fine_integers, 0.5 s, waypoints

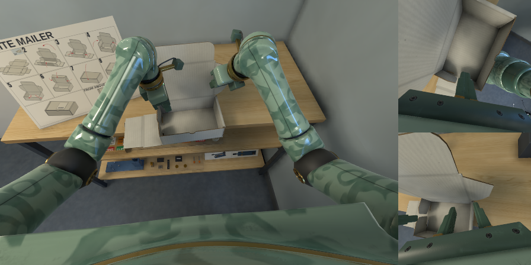R 548 -109 995, 51 24 -83, 34 -94 -7, 40. L 497 68 946, 5 -18 -98, -98 -22 -1, 0. Base. Camera 118 -6 1405, 51 -4 -86, -8 -100 0
54794,-10901,99463,-28149,-4697,-8467,4000,49701,6838,94638,23621,-18924,2321,0,0,0,0

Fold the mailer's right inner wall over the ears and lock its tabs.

51958,-11253,95893,-28065,-9452,-5517,4000,47651,13011,95877,25691,-13890,4220,9,-7,0,-1
